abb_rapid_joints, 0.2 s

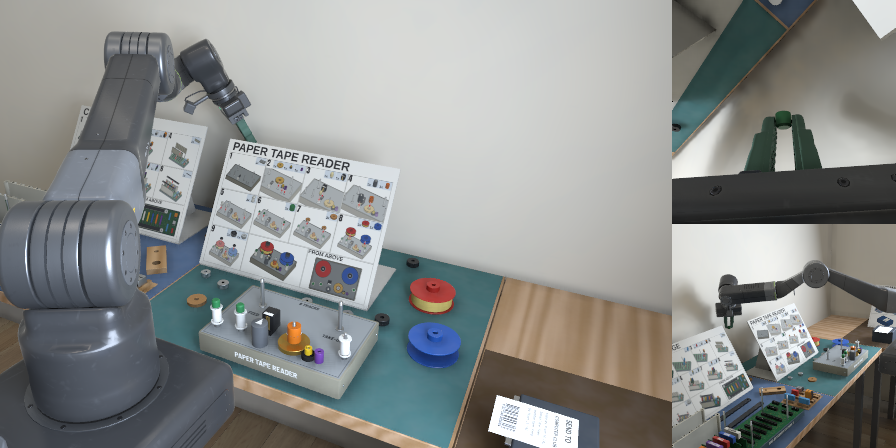R joints -31 78 16 -27 78 -103, 829 276 979, 35 -31 -88, 67 74 0, 14. Torso joints 510. Base. Camera -298 -470 1389, 82 36 -43, 42 -91 4
MoveAbsJ [-30.8,78.2,16.2,-27.2,78.1,-103.1], vmax, fine, tool0;
g_MoveTo 14.0;
Set_torso [510.0];
Set_base [0.0,0.0,0.0];

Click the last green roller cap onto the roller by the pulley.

MoveAbsJ [-30.9,73.7,18.9,-27.8,79.6,-103.5], vmax, fine, tool0;
g_MoveTo 0.0;
Set_base [0.0,0.2,0.0];
